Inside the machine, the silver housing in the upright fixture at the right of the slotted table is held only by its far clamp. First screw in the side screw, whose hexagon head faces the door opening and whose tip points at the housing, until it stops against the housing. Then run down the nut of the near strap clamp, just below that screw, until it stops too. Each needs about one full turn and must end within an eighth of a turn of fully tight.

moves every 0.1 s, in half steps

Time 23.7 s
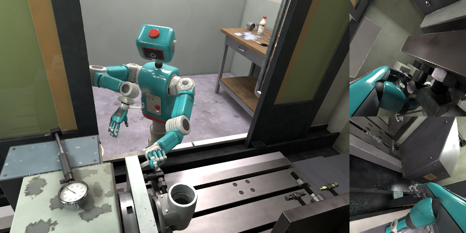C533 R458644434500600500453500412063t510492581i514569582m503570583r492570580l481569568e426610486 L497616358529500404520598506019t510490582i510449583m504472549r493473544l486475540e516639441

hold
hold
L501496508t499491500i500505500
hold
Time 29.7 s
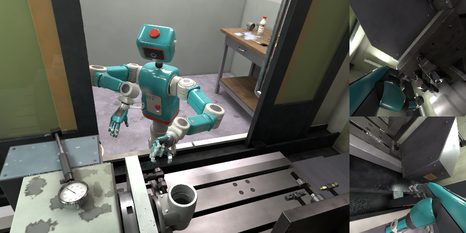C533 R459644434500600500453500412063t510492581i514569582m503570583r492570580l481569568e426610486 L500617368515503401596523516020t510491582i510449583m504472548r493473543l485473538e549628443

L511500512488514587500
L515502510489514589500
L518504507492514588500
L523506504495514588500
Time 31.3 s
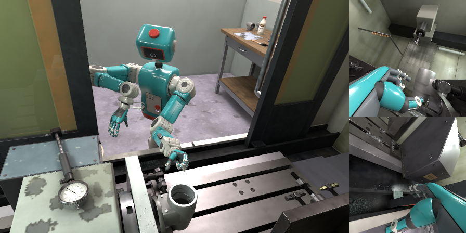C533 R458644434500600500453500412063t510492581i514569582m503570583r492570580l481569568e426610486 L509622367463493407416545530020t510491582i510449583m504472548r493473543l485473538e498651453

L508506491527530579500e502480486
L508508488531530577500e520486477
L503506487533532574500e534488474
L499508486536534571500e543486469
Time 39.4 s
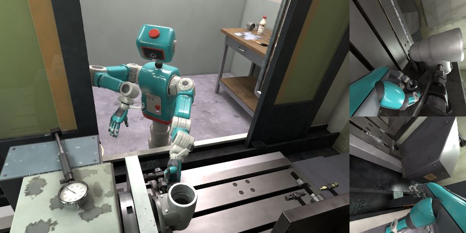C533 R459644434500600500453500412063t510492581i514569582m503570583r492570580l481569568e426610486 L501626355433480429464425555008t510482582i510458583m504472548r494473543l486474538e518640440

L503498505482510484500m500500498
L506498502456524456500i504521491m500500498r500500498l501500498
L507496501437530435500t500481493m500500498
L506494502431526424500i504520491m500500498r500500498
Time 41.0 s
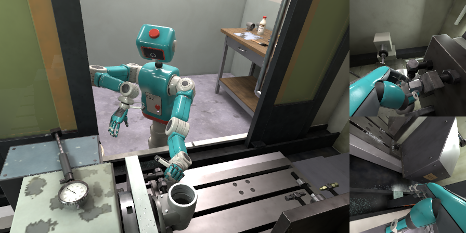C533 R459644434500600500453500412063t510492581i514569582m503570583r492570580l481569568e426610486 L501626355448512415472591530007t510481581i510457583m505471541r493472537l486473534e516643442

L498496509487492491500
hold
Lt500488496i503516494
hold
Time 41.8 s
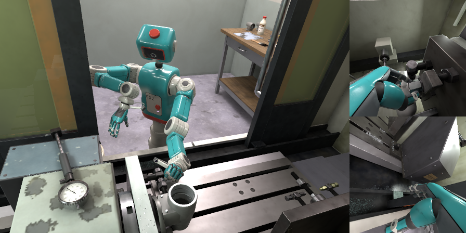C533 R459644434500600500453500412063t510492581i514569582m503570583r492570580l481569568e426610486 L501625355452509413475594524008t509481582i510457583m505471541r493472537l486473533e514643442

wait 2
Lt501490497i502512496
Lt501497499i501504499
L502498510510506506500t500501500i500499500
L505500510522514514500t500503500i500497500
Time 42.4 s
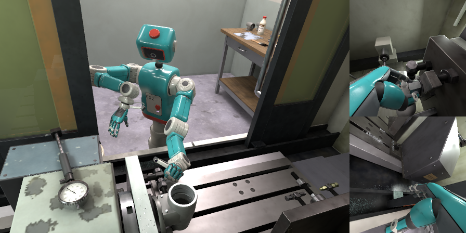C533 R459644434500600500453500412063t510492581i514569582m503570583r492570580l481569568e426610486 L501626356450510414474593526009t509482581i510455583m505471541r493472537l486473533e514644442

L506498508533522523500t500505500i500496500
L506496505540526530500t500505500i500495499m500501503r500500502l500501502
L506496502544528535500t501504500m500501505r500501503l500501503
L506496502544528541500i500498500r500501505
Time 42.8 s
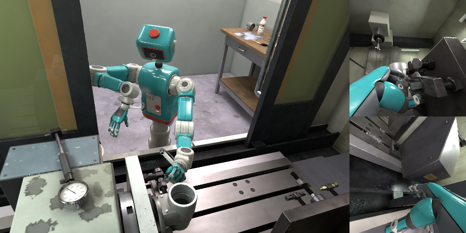C533 R459644434500600500453500412063t510492581i514569582m503570583r492570580l481569568e426610486 L501626355433521428465576555016t509487581i510450582m505472544r493472539l485473535e524645442

L503496505549526551500m499500504r500500503l501501503
L500494506554524557500i500501500m499500503r500500502
L500494506557522566500r500500501l500500503
L500498506564516579500r500500501l500500501
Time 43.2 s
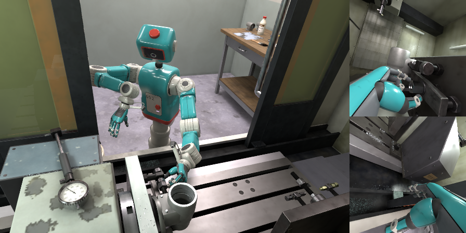C533 R459644434500600500453500412063t510492581i514569582m503570583r492570580l481569568e426610486 L502626355417516446456541580017t509488581i510450583m504472548r493473542l486474538e528640440

L501500508570508590500r500500501l500500501
L499502510571496591500
L496502510573484590500m500499501
L492500512574470586500
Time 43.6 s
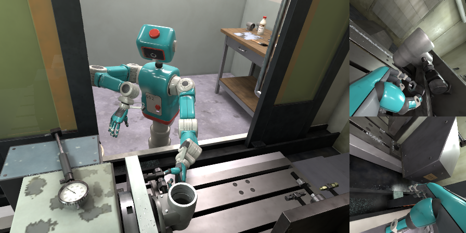C533 R459644434500600500453500412063t510492581i514569582m503570583r492570580l481569568e426610486 L502626355414488450455470584017t509488581i510450583m504472548r493473543l486474539e525641440

L491498513569466573500
L495498509541476544500
L498498506
L500498506
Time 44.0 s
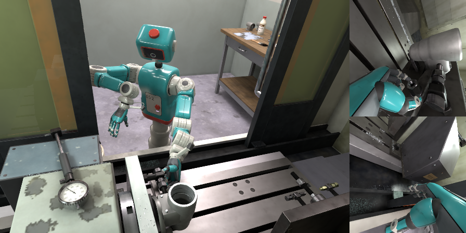C533 R458644434500600500453500412063t510492581i514569582m503570583r492570580l481569568e426610486 L501626356433479429464425555018t509488581i510450583m504471549r493473543l486474539e519641440

L500498506500500500500
Lt500498500i500502500
Lt500496500i500505500
hold
Lt500497500i500504500
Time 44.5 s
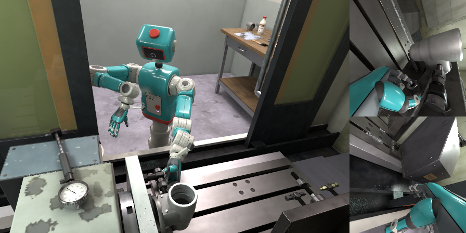C533 R459644434500600500453500412063t510492581i514569582m503570583r492570580l481569568e426610486 L501626356433479429464425555014t510486582i510453583m504471549r493473543l486474539e519641440

Lt500497500i500505500
Li500503500
Lt500497501i500499500
Lt501500500i500503499
Lt501493498i502511497m500500499
Lt502487496i503517495m500500498r500500498l501500498
L500496506498500499500t501491497i502513496
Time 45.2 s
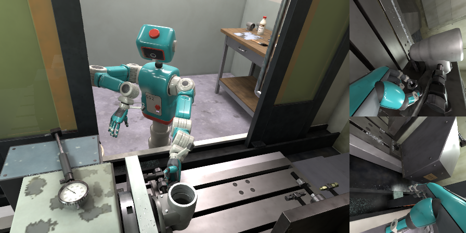C533 R459644434500600500453500412063t510492581i514569582m503570583r492570580l481569568e426610486 L501626356433480429464425555007t511481582i511456583m504471548r493473542l486474538e519641441

L505496504479512479500t500491497i501513496m500500498
L507498501448528450500m500500498r500500498l500500498
L508498499433532428500t500490497i502515495
L507494501428524418500t501489497m500500498r500500498
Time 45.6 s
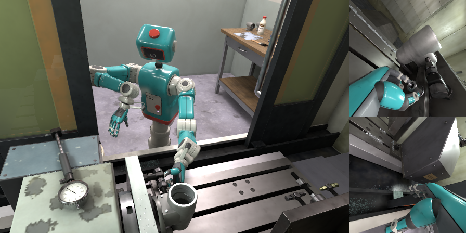C533 R459644434500600500453500412063t510492581i514569582m503570583r492570580l481569568e426610486 L501626355417484446457457579008t510482581i510457582m504471546r493473540l486474536e524641440

L502492504429512414500t501486496i503515495l500500498
L499492507429502411500t501483494i503516494m500500498r500500498
L499492510430490413500t501481493i503517493m500500498l500499499
L498494511430480415500r500499499
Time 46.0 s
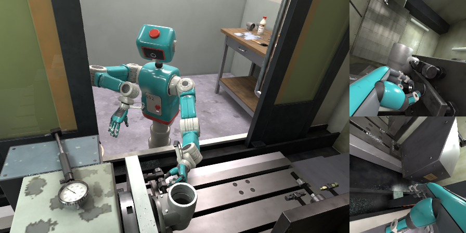C533 R459644434500600500453500412063t510492581i514569582m503570583r492570580l481569568e426610486 L502626355414511450455528584008t511482582i511458582m504471543r493473538l486474534e528640440

L497496513438474428500t501480492m500500498r500499499
L494496513446474443500t501480492i503518492
L493498515453474454500
L493498515453472459500
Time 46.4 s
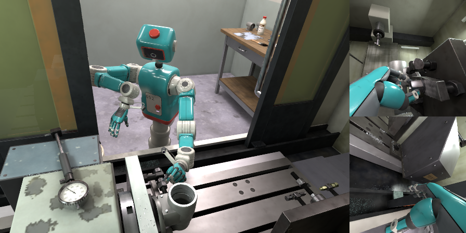C533 R459644434500600500453500412063t510492581i514569582m503570583r492570580l481569568e426610486 L501626355435519427465578552007t512480581i510456583m504471542r493472537l486473534e525644441

L494498513452468464500t499482493i503520491m500499500l500499499
L492498512452466466500
L494500510453466469500
L496496510464474477500t501484494i503522491r500499500
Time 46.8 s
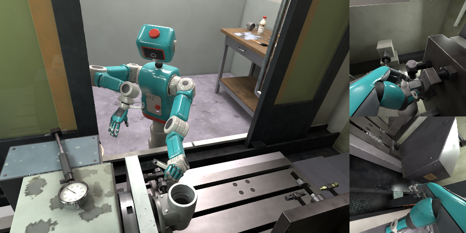C533 R459644434500600500453500412063t510492581i514569582m503570583r492570580l481569568e426610486 L501626355456504410476596516007t510480581i511456583m504470542r493472537l485472533e514642442

hold
L499496510495496496500
hold
Lt502485495i504520492
Lt501490497i502513495
Lt500498499i500503499
Lt500501500i500499500
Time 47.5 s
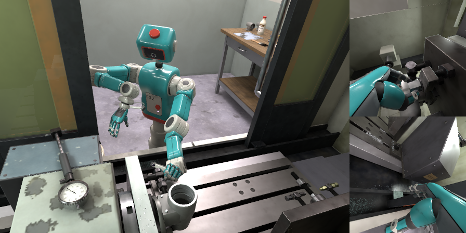C533 R459644434500600500453500412063t510492581i514569582m503570583r492570580l481569568e426610486 L501626356459501409478597511008t510481581i510455583m504470542r493471537l485472533e514640441

Lt500503500i500497500
Lt500506501i500494500m500500501r500500501l500500501
Lt500510501i500491500m500501503r500502502l500501502
Lt500507501i500494500m500501505r500503503l501502503
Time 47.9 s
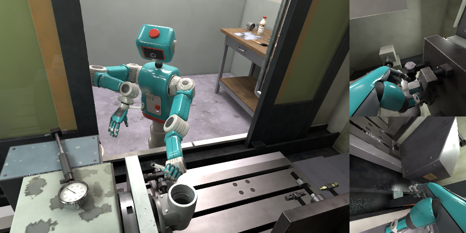C533 R458644434500600500453500412063t510492581i514569582m503570583r492570580l481569568e426610486 L500626356459502409478597511017t510487582i509449583m504470543r494472538l485473534e514640441

Lm500501505r500501503l500501503
Li500501500r500500502
Lm500500502r500500502l500500501
L502496510r500500503l501500502
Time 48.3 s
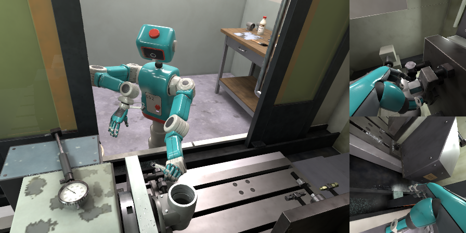C533 R459644434500600500453500412063t510492581i514569582m503570583r492570580l481569568e426610486 L501626356459502409478597511022t510491582i509447583m504471548r494474542l485474537e514640441

L504496511m500500501
L511496515
L527492526l500500501
L543482542
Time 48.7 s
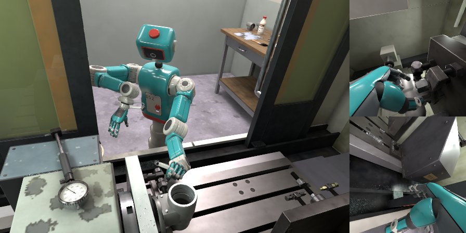C533 R459644434500600500453500412063t510492581i514569582m503570583r492570580l481569568e426610486 L505625358459502409479597511022t510491582i509447583m504471549r494473544l486474539e514644443

L549468559
L547454565
L535450563500500500500
L525452556e565526517
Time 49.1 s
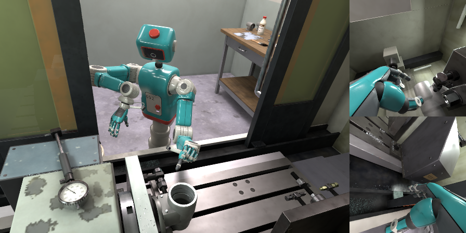C533 R459644434500600500453500412063t510492581i514569582m503570583r492570580l481569568e426610486 L513617369460503409480597512022t510491582i509447583m504471549r494473544l486474539e522657449

L515452553499502502500e532514512
L512450550497502503500e488506505
L510456543499500502500
L509464535
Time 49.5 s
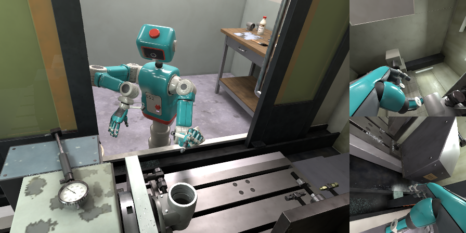C533 R458644434500600500453500412063t510492581i514569582m503570583r492570580l481569568e426610486 L516608378459501409479597511022t510491582i509447583m504471549r494473544l486474539e523660451

L507478522
L504490511
hold
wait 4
L499498502
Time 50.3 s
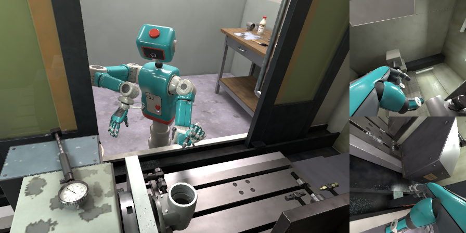C533 R459644434500600500453500412063t510492581i514569582m503570583r492570580l481569568e426610486 L517607379459501409479597511022t510491582i509447583m504471549r494473544l486474539e522660451

hold
L499498502
hold
hold
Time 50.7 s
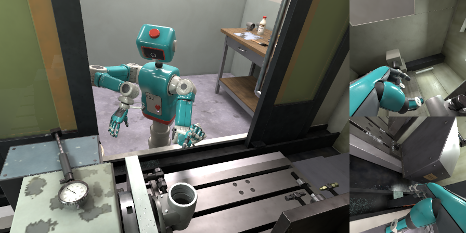C533 R459644434500600500453500412063t510492581i514569582m503570583r492570580l481569568e426610486 L517607379459502409479597511022t510491582i509447583m504471549r494473544l486474539e522659451

hold
hold
hold
hold
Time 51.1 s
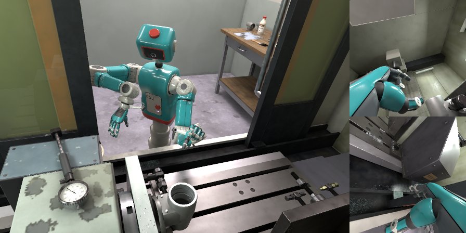C533 R459644434500600500453500412063t510492581i514569582m503570583r492570580l481569568e426610486 L517607379459501409479597511022t510491582i509447583m504471549r494473544l486474539e522659451

hold
hold
hold
hold
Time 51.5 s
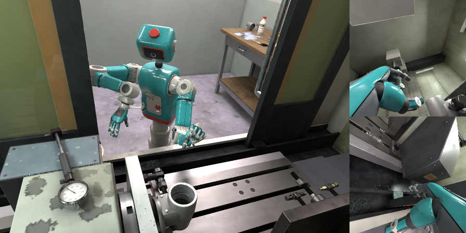C533 R459644434500600500453500412063t510492581i514569582m503570583r492570580l481569568e426610486 L517607379459501409479597511022t510491582i509447583m504471549r494473544l486474539e522659451

hold
hold
hold
hold
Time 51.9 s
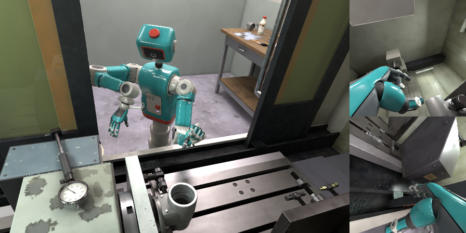C533 R459644434500600500453500412063t510492581i514569582m503570583r492570580l481569568e426610486 L517607379459501409479597511022t510491582i509447583m504471549r494473544l486474539e522659451

done
